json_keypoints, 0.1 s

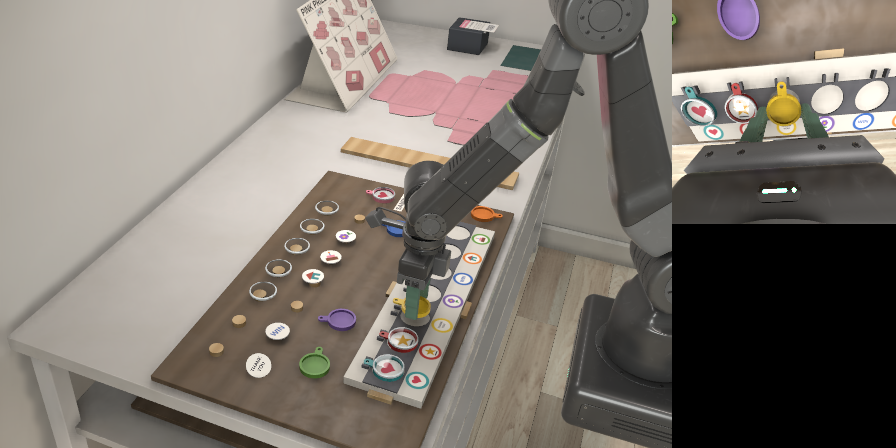R 439 51 65, 0 0 -100, -2 -100 0, 49. Base. Camera 223 1006 886, 30 -77 -56, -93 -37 2
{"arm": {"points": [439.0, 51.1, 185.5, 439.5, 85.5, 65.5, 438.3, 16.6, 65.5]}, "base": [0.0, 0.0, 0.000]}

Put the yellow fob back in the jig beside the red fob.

{"arm": {"points": [438.4, 50.8, 183.0, 438.9, 82.6, 63.0, 437.8, 18.8, 63.0]}, "base": [-0.1, -0.2, 0.000]}
